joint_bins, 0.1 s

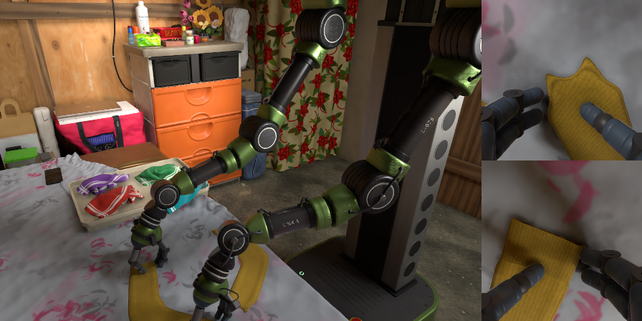R joints 2 30 45 14 -36 159, 694 -227 487, 1 0 -100, -98 -18 -1, 35, tips 0 -26 145, 12 26 146, -12 26 146. L joints -20 23 57 -28 -48 -134, 630 57 490, 0 -1 -100, 98 22 0, 35, tips 0 27 145, 12 -26 147, -12 -25 146. Torso joints 399. Base. Camera 874 585 1192, -48 -77 -41, -85 53 0

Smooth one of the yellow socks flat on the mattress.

128 128 128 128 128 128 75 128 127 128 128 128 128 128 128 128 128 128 127 128 128 128 72 128 128 128 128 128 128 128 128 128 128 128 128 128
